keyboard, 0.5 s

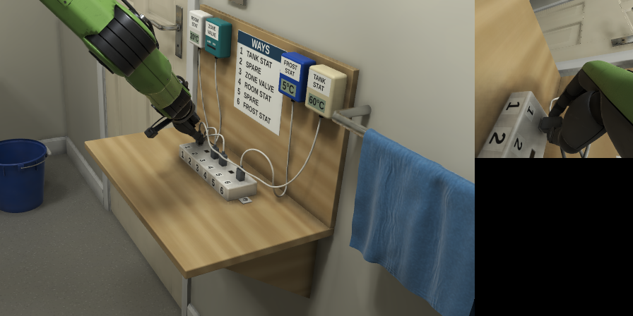R -66 565 1282, 54 78 31, -42 -6 90, 2, tips 9 37 122, 15 63 125, 6 45 63, -10 43 56. Camera 621, 2 43 90, 100 -6 0

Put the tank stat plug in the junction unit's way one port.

> d1 f1 w2 x2 thumb -10 -31 17 index -6 35 19
